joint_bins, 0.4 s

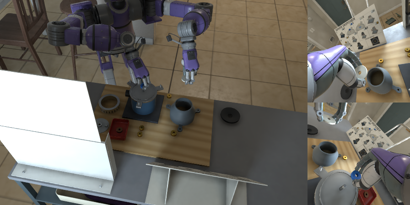R joints 143 32 -106 113 70 -68 79, 530 -35 216, 5 1 -100, 99 14 6, 24, tips 15 27 124, 23 67 125, 7 66 125, -10 44 55. L joints 126 44 -81 94 74 -77 42, 603 154 256, 0 0 -100, -99 17 -1, 39, tips 15 -21 124, 24 -74 125, 6 -74 125, -10 -43 56. Torso joints 423. Base. Camera 1389 -337 1148, -60 25 -76, 38 93 1

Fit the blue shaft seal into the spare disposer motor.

125 128 126 147 117 126 144 26 128 126 129 128 128 128 128 128 128 128 128 128 128 128 128 128 128 128 128 63 128 128 128 128 128 128 128 128 128 128 128 128 128 128 128 128
